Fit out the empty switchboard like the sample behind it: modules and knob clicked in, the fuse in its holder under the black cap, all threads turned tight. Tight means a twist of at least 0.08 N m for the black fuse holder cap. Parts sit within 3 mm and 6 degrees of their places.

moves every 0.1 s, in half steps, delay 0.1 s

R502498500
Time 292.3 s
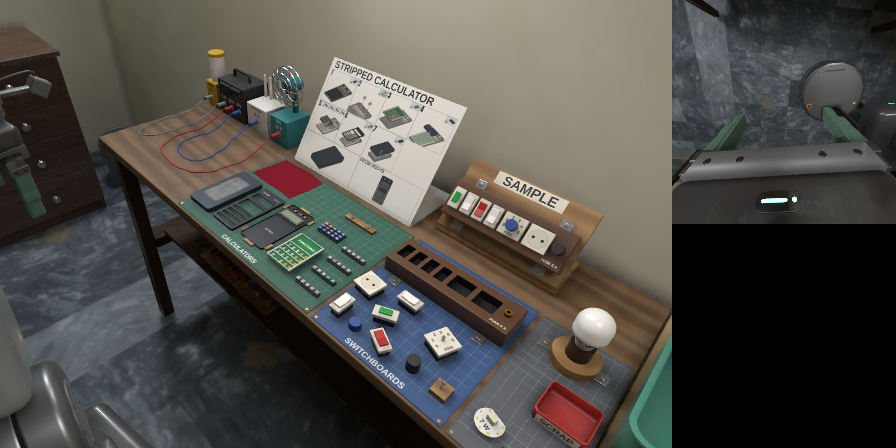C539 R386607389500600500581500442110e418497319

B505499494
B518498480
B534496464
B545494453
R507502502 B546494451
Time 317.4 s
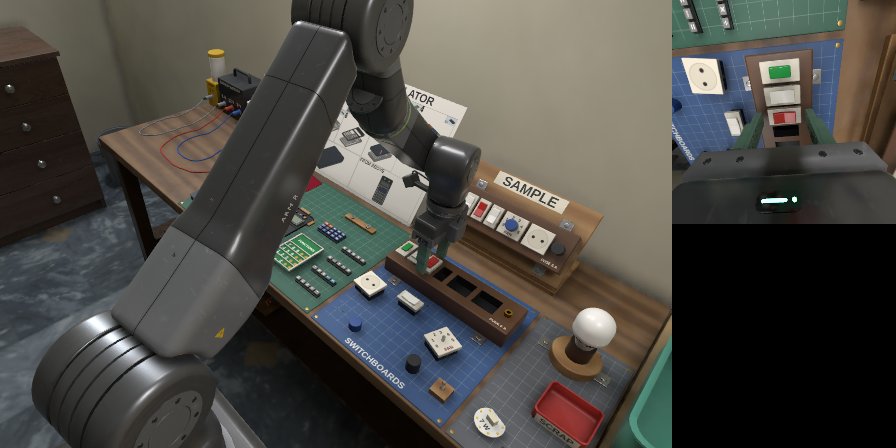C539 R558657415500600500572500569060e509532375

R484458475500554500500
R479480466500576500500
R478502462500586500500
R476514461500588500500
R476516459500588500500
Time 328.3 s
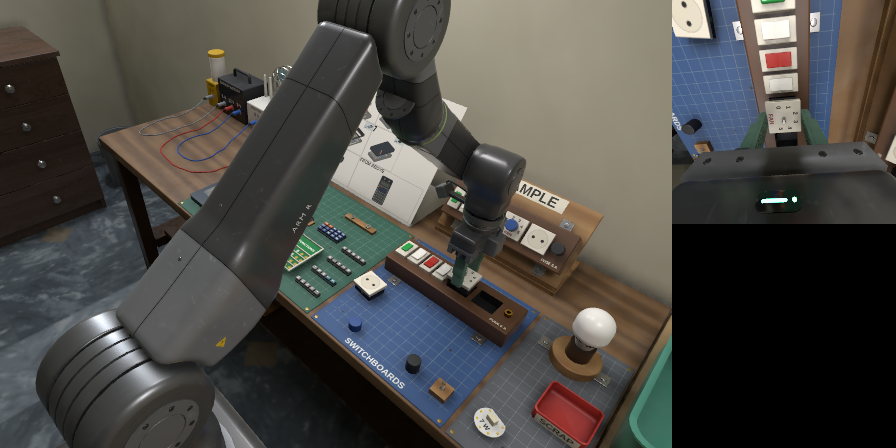C539 R572655402500600500571500570047e516530367

hold
R498500499
R498506499
R500514498
R500518498
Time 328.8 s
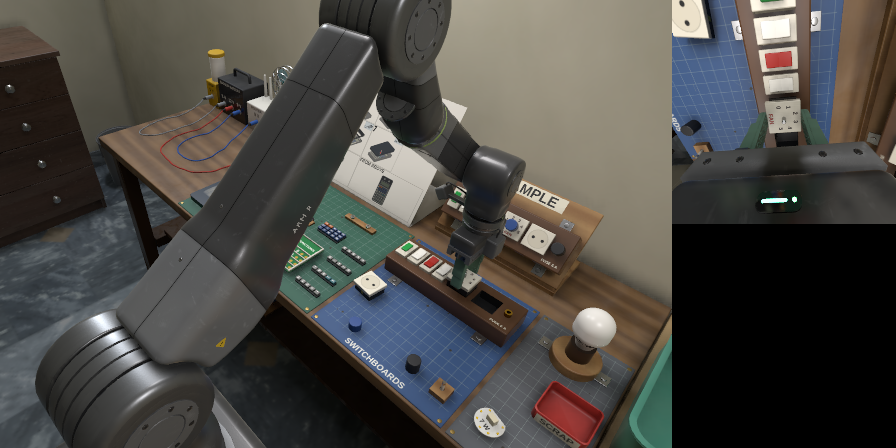C539 R572656402500600500571500570047e516531367

R500512498
hold
hold
R498510499
R498520499
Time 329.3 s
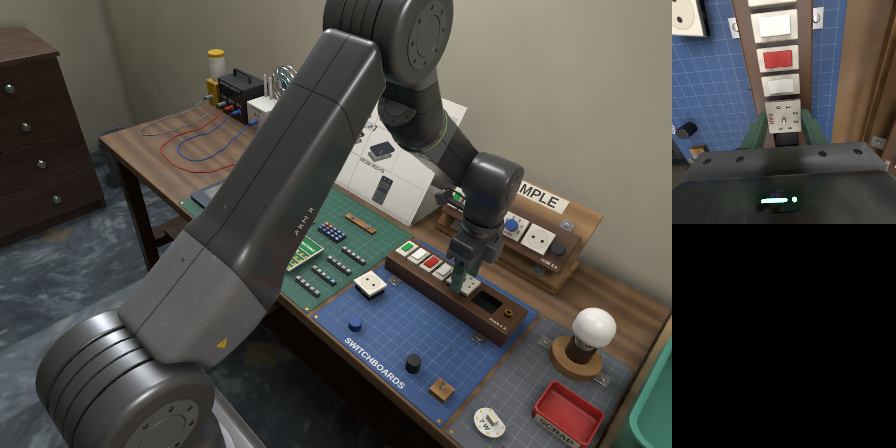C539 R572658402500600500571500570047e517532368

R500526498
R500530498
R500532498
R500528498
R500512498
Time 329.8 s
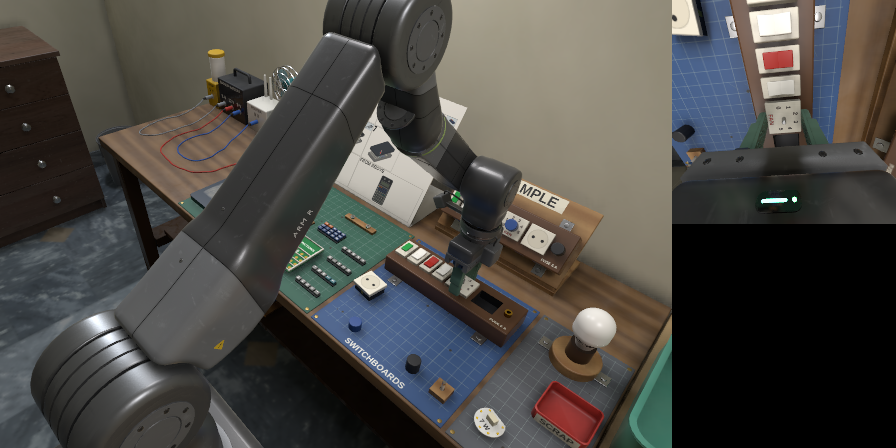C539 R572660402500600500571499570047e518534369

R500496498
R500494498
R500492498
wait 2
R500492498500500500513
hold
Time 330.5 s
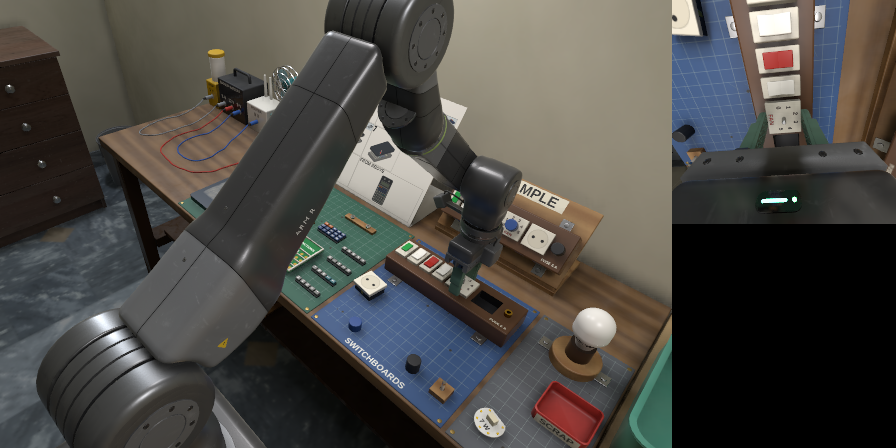C539 R572660402500600500571500570047e518533368

hold
hold
hold
hold
R496488499
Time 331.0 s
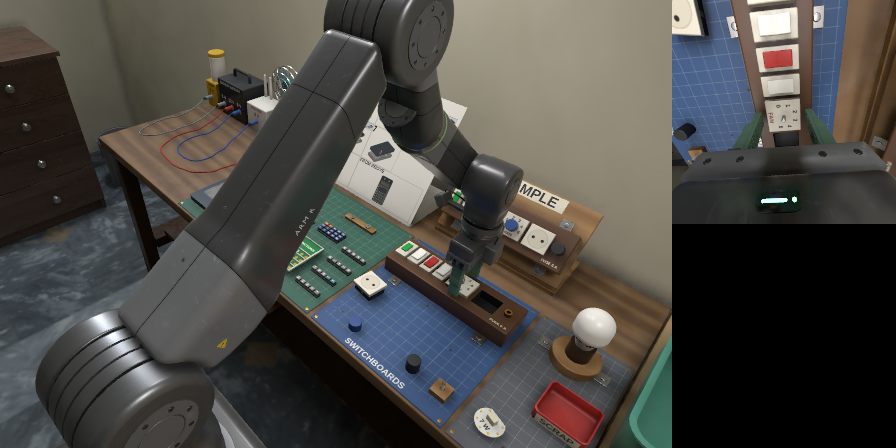C539 R572659402500600500571500570060e518533368

R490464500
R467454502500502500503
R433462506500506500500
R405482508500508500500
R391504510500508500500
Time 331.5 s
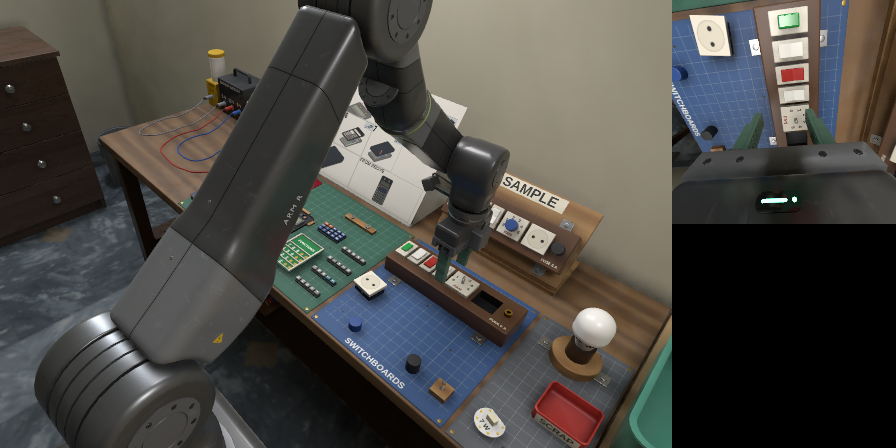C539 R562651403500600500573499568060e511526366

R389520510500510500500
R396522511500510500500
R409520508500508502500
R425516506500506502500
R443516503
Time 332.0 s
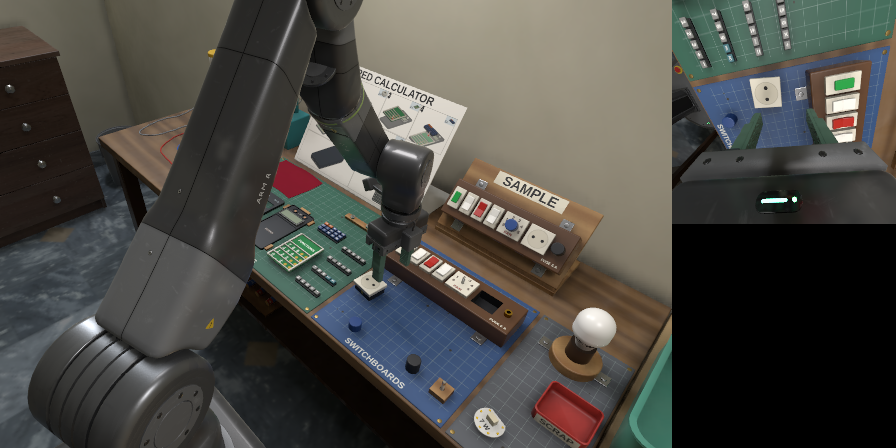C539 R535656406500600500579500562063e497521370

R462518503500502500500
R477516499
R491508498
hold
hold
